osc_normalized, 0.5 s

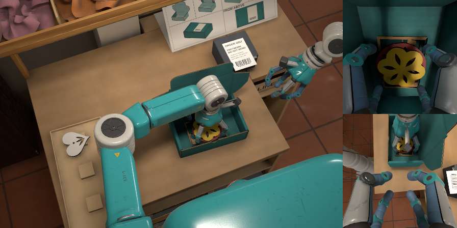R 389 -218 193, 1 57 -82, 67 -62 -42, 40, tips 0 -27 124, 26 0 123, 0 27 123, -26 0 123. L 418 -27 32, 1 1 -100, -73 -68 -1, 104, tips 0 58 123, 59 0 123, 0 -59 123, -59 0 123. Base. Camera -56 225 1168, 43 -13 -89, -33 -94 -2

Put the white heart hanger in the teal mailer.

[0.000, 0.000, 0.000, 0.000, 0.000, 0.000, 0.35, 0.000, 0.000, 0.000, 0.000, 0.000, 0.000, 0.000, 0.000, 0.000, 0.000, 0.000, 0.000, -0.013, 0.002, 0.190, 0.000, 0.000, 0.000, -0.64, 0.000, 0.000, 0.000, 0.000, 0.000, 0.000, 0.000, 0.000, 0.000, 0.000, 0.000, 0.000, 0.000, 0.000, 0.000]
